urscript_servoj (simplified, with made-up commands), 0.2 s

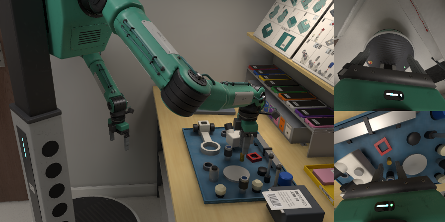R joints -17 62 -3 97 60 -75 49, 388 -574 864, -1 0 -100, -66 -75 1, 36. L joints 39 18 -115 88 33 -59 99, 269 46 652, 0 0 -100, 0 -100 0, 110. Torso joints 811. Base. Camera -518 -1132 1494, 62 66 -43, 73 -68 2
right: servoj([-0.2883, 1.0833, -0.0517, 1.6909, 1.0409, -1.3036, 0.8608])
right: rq_move(172)
left: servoj([0.6720, 0.3105, -2.0038, 1.5299, 0.5700, -1.0381, 1.7252])
left: rq_move(0)
set_torso([0.811])
set_base([0.000, 0.000, 0.0000])

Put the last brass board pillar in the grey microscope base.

right: servoj([-0.2817, 1.0756, -0.0603, 1.6827, 1.0343, -1.2998, 0.8579])
set_base([0.000, 0.000, 0.0004])
